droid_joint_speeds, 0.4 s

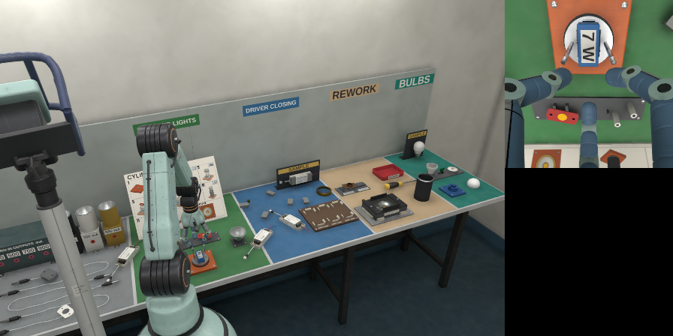R joints 20 20 123 3 31 -83, 350 -137 103, -4 0 -100, 49 87 -2, 39, tips 0 -28 146, 24 14 146, -23 14 146. Torso joints 278. Base. Camera -834 -16 1082, 83 -26 -49, -33 -94 -5

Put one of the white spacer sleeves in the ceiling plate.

[-0.33, 0.02, -0.30, -0.06, 0.22, 0.29, 0.79, 0.000, 0.010, 0.000, -0.011, -0.005, 0.000, 0.012, -0.009, 0.002, 0.000, 0.000, 0.000, 0.000]
